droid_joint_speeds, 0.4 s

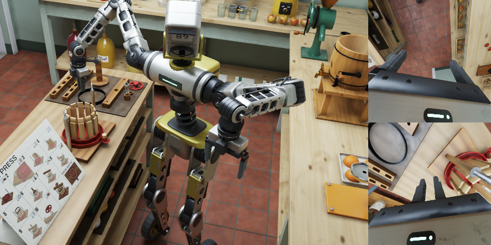R joints 38 135 -82 120 111 -46 -5, 128 -538 190, 1 1 -100, 27 96 1, 20. L joints -7 119 21 95 120 -98 15, 366 424 427, 0 0 -100, 0 100 0, 110. Torso joints 483. Base. Camera 1196 858 1273, -65 -47 -60, -61 79 5

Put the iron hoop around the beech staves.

[0.29, 0.01, -0.82, -0.35, 0.08, 0.30, -0.54, 0.82, 0.00, 0.00, 0.00, 0.00, 0.00, 0.00, 0.00, 0.00, 0.000, 0.000, 0.000, 0.000]
